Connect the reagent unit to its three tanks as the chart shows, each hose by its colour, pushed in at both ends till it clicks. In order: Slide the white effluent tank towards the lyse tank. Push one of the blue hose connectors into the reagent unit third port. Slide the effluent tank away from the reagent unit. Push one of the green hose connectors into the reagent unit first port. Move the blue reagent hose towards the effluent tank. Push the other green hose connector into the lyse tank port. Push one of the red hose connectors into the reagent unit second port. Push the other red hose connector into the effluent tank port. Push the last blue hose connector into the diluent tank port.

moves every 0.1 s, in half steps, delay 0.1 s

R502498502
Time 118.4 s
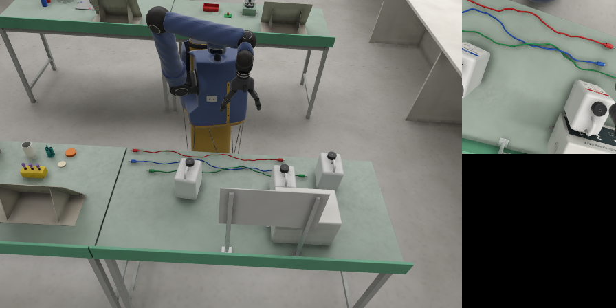C547 R523777591500600501598500521152t500408677i515590678m485590678e426699648

R502496502
R501490504e500494498
R503482505e500486498
R503476505e499478496
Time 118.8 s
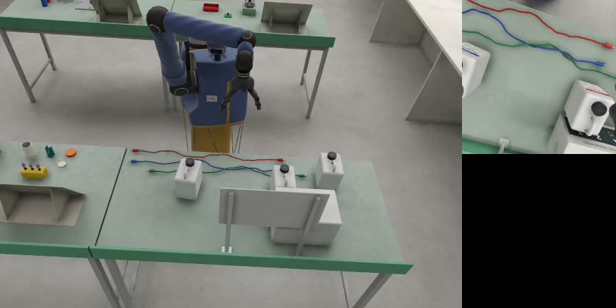C547 R523775591500600501598500520152t500408677i515590678m485590678e426697649

R504470503e499472494
R502462502e499466494
R502454502e500460498
R501450504e504458501
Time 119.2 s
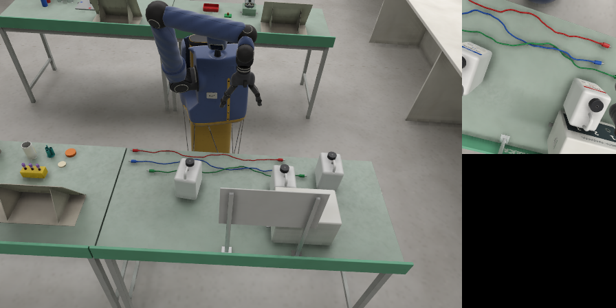C547 R523768591500600501598500520152t500408677i515590678m485590678e426690649

R503446505e505456505
R503450505e505456503
R504454503e502458498
R504458503e499460494
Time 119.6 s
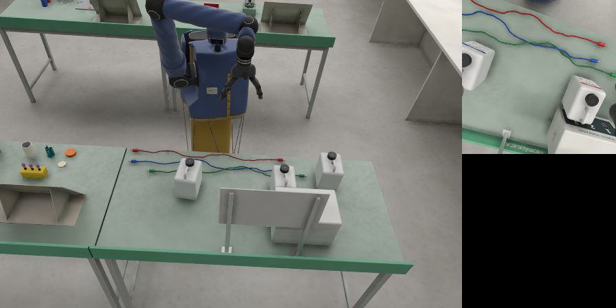C547 R523759591500600501598500521152t500408677i515590678m485590678e427683650

R502458502e499460494
R501456504e501458496
R501454504e500458498
R503456505e501460496
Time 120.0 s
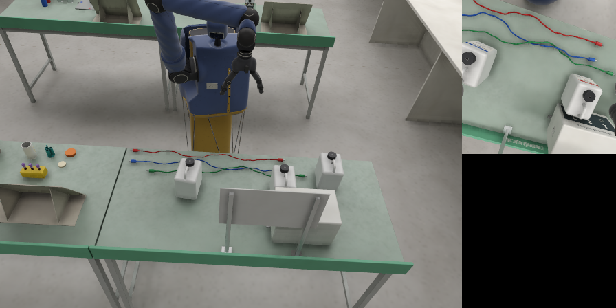C547 R523749591500600501598500521152t500408677i515590678m485590678e426672650

R504458503e499460494
R504456503e501458496
R502452502e500456498
R501452504e499458496
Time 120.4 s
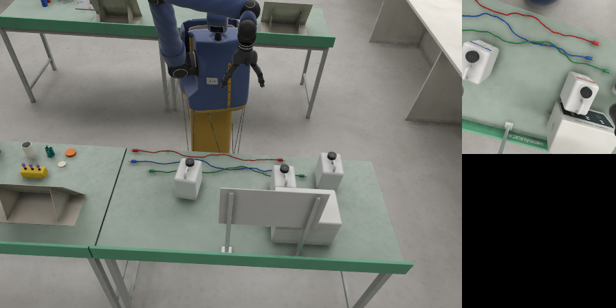C547 R523740590500600501598500521152t500408677i515590678m485590678e427663650

R503456505e499458494
R503454505e501458496
R504454503e500458498
R503456505e499458496
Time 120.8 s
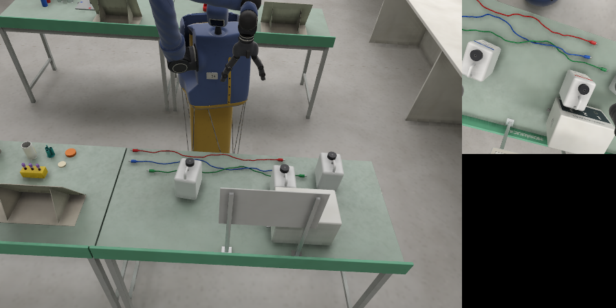C547 R523731590500600501598500521152t500408677i515590678m485590678e427654650

R501456504e501458496
R501454504e501458496
R502454502e501458496
R504456503e501458496
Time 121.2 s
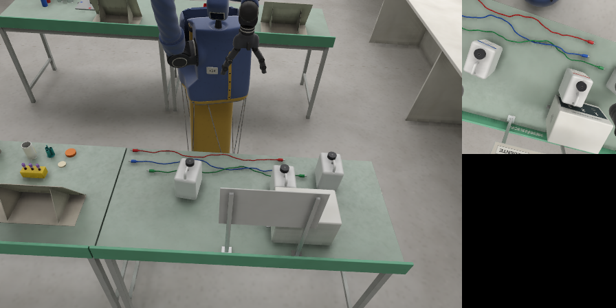C547 R523723591500600501598500521152t500408677i515590678m485590678e427647650

R503452505e502458498
R503454505e500460498
R503458505e499460496
R501458504e499458494
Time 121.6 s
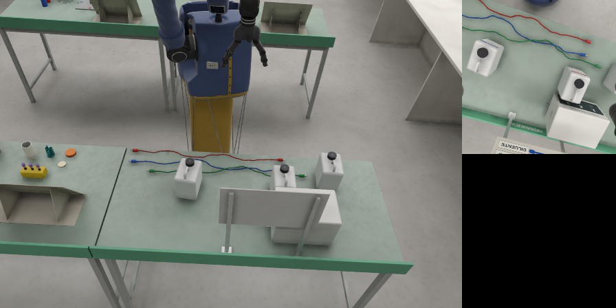C547 R523713591500600501598500521152t500408677i515590678m485590678e427636650

R501454504e501458496
R504456503e499460496
R504456503e501460496
R503456505e501460496
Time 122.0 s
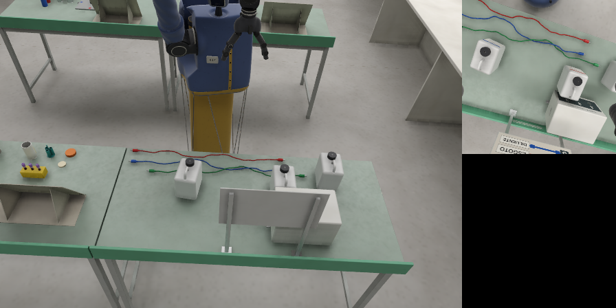C547 R523704590500600501598500521152t500408677i515590678m485590678e427627650

R503456505e500460498
R503458505e501460496
R501458504e499460494
R501456504e499458496
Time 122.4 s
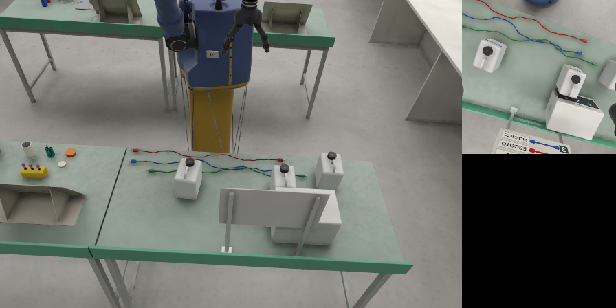C547 R523697591500600501598500521152t500408677i515590678m485590678e427620650

R504458503e499460494
R503462505e498462491
R503468505e494466489
R503476505e496474491
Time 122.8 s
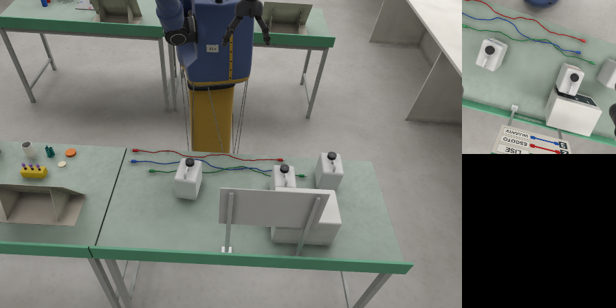C547 R523688591500600501598500521152t500408677i515590678m485590678e426610649

R502484502e499486494
hold
hold
R503496505
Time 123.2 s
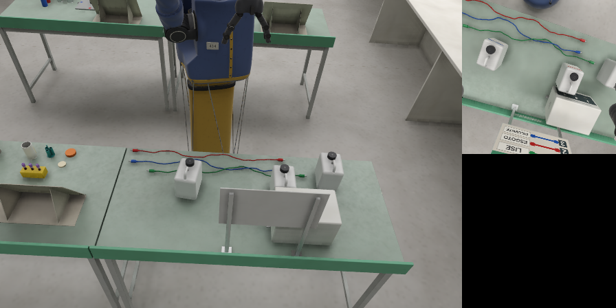C547 R523686590500600501598500521152t500408677i515590678m485590678e426608648

hold
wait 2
B500506505
B499517515
B498530527
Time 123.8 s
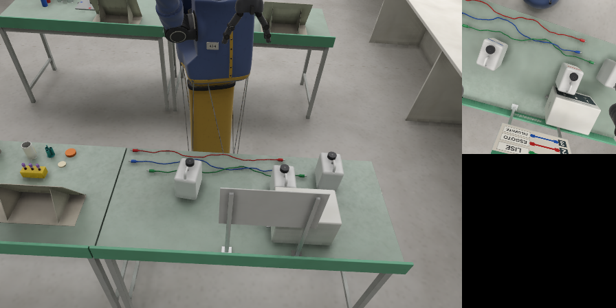C547 R524686591500600501598500521152t500408677i515590678m485590678e427608648

B497541538
B496552547
B495560553
B494564558
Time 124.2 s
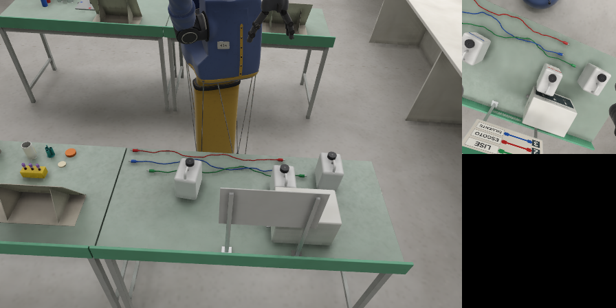C547 R555686600500600501595500531152t500408677i515590678m485590678e454608647

B494566560
B494566559
B495560554
B496553548
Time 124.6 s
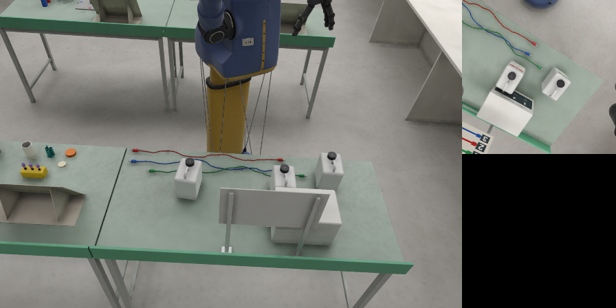C547 R608686625500600501588500548152t500408677i515590678m485590678e501608652

B497545541
B498534530
B499520518
hold
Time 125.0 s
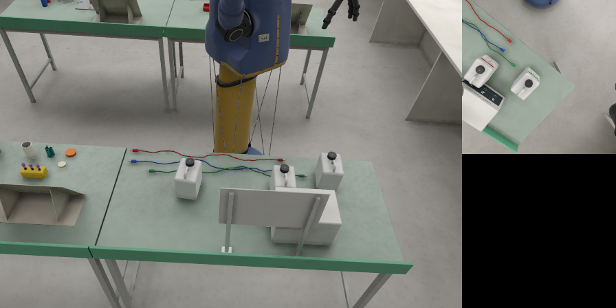C547 R634686642499600500582501557152t500408677i515590678m485590678e520608657

hold
hold
hold
hold
